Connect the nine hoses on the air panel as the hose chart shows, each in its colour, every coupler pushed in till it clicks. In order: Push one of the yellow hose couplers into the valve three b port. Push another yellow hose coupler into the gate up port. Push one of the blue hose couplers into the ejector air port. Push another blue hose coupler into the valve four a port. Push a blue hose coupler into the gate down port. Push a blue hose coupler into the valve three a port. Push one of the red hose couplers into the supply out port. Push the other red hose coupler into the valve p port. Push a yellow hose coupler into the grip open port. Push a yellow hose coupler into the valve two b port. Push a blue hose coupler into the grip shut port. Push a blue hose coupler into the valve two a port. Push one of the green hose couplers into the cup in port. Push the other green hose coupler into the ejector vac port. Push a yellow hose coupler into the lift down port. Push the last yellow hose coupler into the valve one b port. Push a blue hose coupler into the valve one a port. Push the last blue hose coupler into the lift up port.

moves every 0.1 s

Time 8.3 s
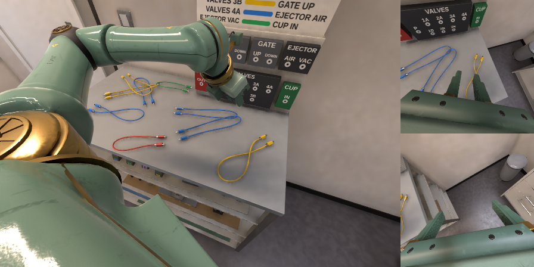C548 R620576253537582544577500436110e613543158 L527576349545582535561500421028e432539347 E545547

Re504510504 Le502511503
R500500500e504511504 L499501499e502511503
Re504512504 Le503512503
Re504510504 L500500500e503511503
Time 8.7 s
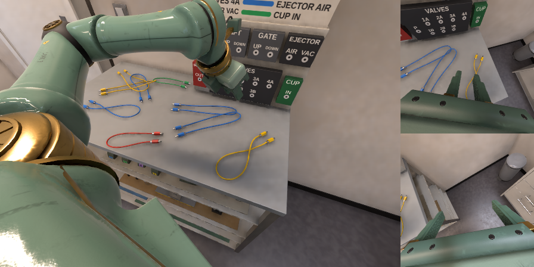C548 R618569250537582544576500436110e613541157 L524569347545582536561500421028e430537346 E545547

R500500500e504510504 Le504510504
Re504509504 Le503509503
R500500500
Re501503502 L500500500e501504501
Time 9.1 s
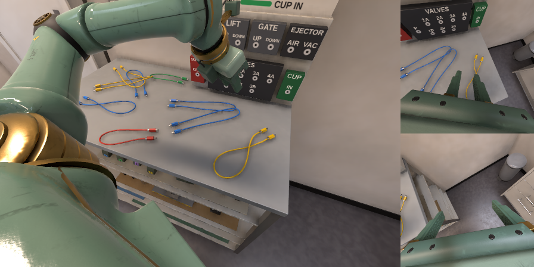C548 R615563248537582544576500436110e612538156 L522562345545582536561500421028e429534345 E545547

Re501503502 L500501499e501504501
hold
hold
hold
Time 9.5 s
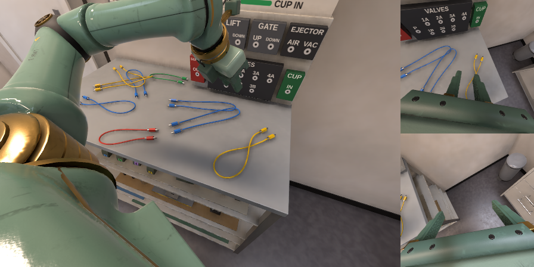C548 R615562248537582544576500436110e612538156 L522562345545582535561500421028e430534345 E545547

hold
B502500504
R500501500 B506501516
B511503530
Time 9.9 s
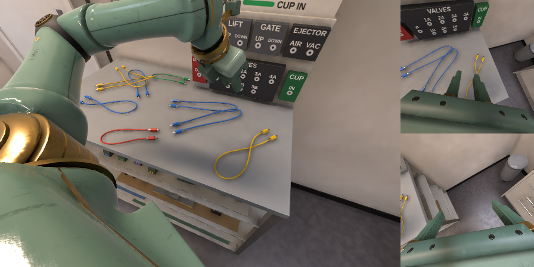C547 R615562248537582544576500436110e612538157 L522562345545582536561501421028e430535346 E545547

B515504543
B519505555
B521506561
B523506565
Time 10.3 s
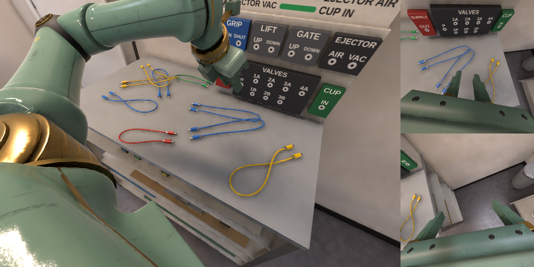C548 R615562248537582544577500436110e612538157 L522562345545582536561500421028e430535345 E545547

L499500500 B523506565
B522506561
B519505552
B515504541
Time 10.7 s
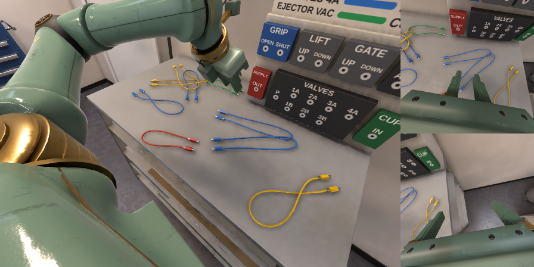C548 R615562248537582544576500436110e612538156 L522562345545582535561500421028e430534345 E545547

B509502527
B504501513
hold
hold
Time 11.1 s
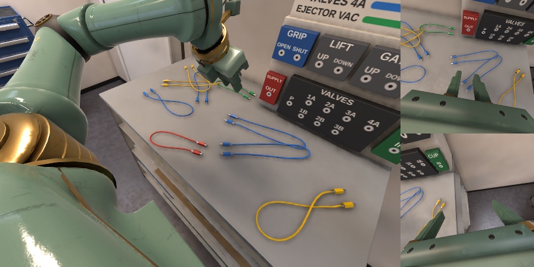C548 R615562248537582544576500436110e612538156 L522562345545582535561500421028e430535345 E545547

hold
hold
E493496
E472484
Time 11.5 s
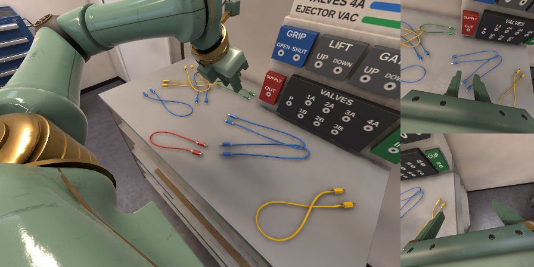C547 R615563249537582544577500436110e613538157 L521562345545582536562500421028e429535345 E545547

E440465
E407446
E385433
E377429
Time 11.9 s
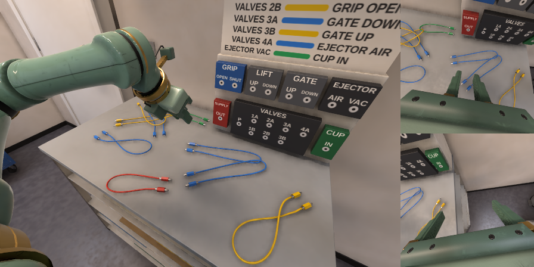C538 R606566278523582553591500459110e628542189 L490566345534582547581500441028e401538320 E530538

E388435
E413450
E448470
hold
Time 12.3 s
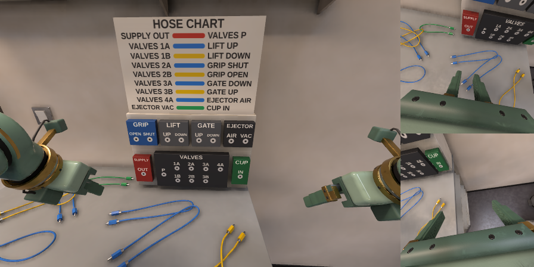C522 R570572322496582557600500507110e631548253 L436572326508582557599500486028e369544262 E502522

hold
hold
hold
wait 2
E500503
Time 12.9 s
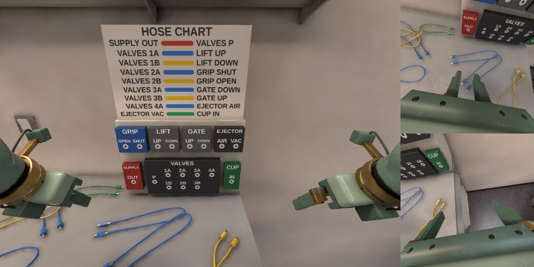C521 R567572324494582557600500510110e631548257 L433572324506582557599500489028e368544259 E500521

E500521
E500550
E500577
E500587
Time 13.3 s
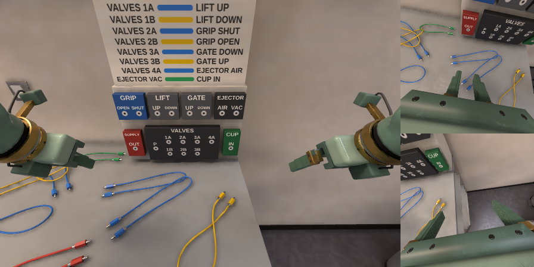C534 R567567324494582557600500509110e631543257 L433567325506582557599500489028e368540259 E500534

E500574
E500546
hold
hold
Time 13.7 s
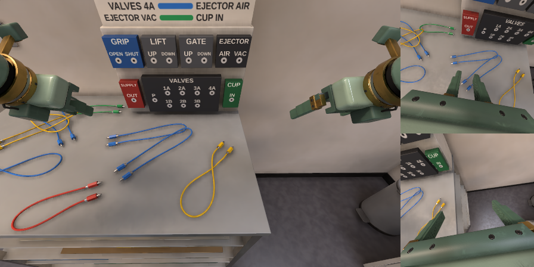C546 R567563325494582557600500509110e631539259 L433563326506582557599500488028e368535261 E500546

hold
hold
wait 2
R488506505500506500460
R475514511500512500460
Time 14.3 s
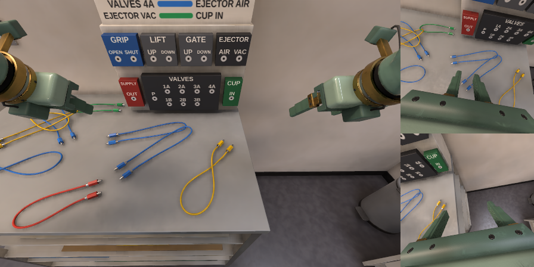C546 R564565327498582557600500503074e629539262 L433563327506582557599501488028e368535261 E500546

R466519516500515500460
R463520517500517500460
R461520517500518500466
R460521517501518500500
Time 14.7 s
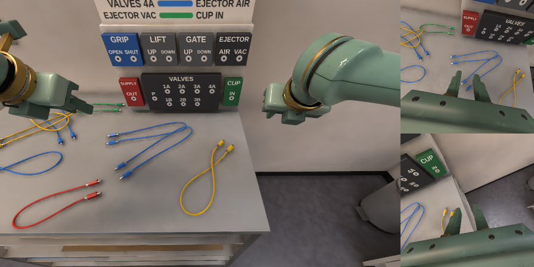C546 R547574335513582555597500477028e613537283 L433563326506582557599501489028e368535261 E500546

R460522517501518500500
R460522516500518500500
R460523516500518500500
R462525515500518500500
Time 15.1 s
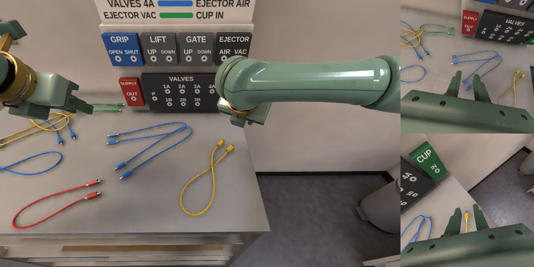C546 R530585342529582549587499451028e589535298 L433563326506582557599501489028e368535261 E500546

R468530513501515500500
R475533510501511500500
R484534506500507501500e476524505
R491532503500504501500e487525502
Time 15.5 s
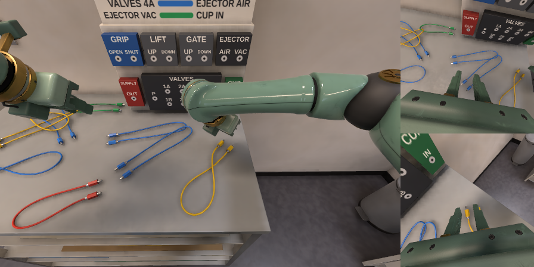C546 R521598346536582545578499438028e571541303 L433563326506582557599500489028e369535261 E500546

R496528501
R498522500
R499512500
hold
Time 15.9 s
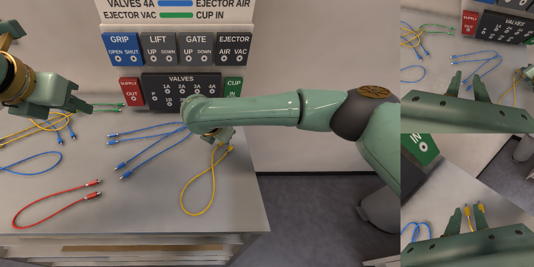C546 R519607347536582545578500437028e568548304 L433563326506582557599500488028e368535261 E500546

hold
hold
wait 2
R499508500500501500500
R498516501
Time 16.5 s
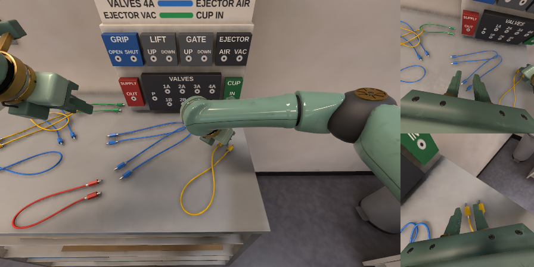C546 R519610347537582544577500436028e568549304 L433563326506582557599500488028e368535261 E500546

R498518501
R499516501
R500513500
R500509499
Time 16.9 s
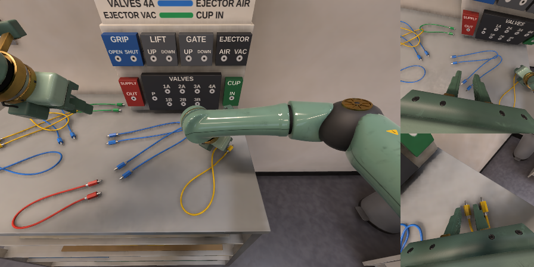C546 R518616348537582544577500436028e566554303 L433563326506582557599500488028e368535261 E500546

R500505499
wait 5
R500499500
hold
hold
R500499500500500500472
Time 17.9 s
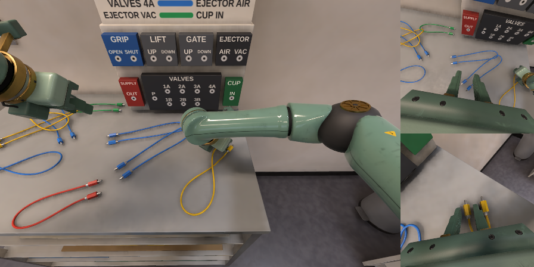C546 R518617348537582544577500436028e566555303 L433563326506582557599500488028e368535261 E500546

hold
hold
hold
R500497499
R499482499
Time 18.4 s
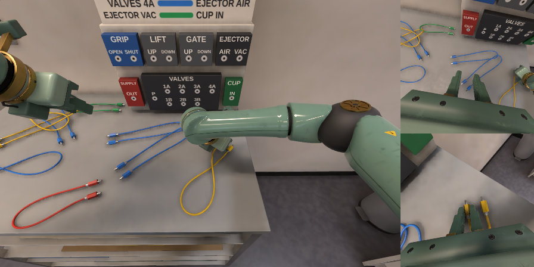C546 R518617348537582544577500436014e566555303 L433563326506582557599500488028e368535261 E500546

R499465499501499500500
R499453499501498499500
R498447499502498498500
R496443499503497497500
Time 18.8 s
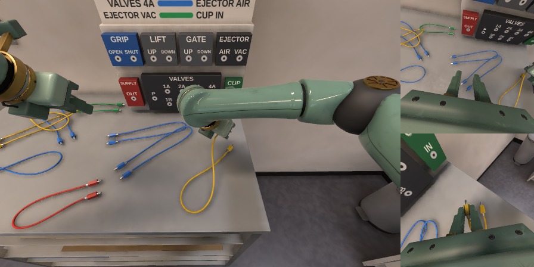C546 R518598347536580547579501439014e568542304 L433563326506582557599500488028e368535261 E500546

R495442499504495496500
R494442499505494496500e498466496
R494442499506493496500e498469495
R493442499507491496500
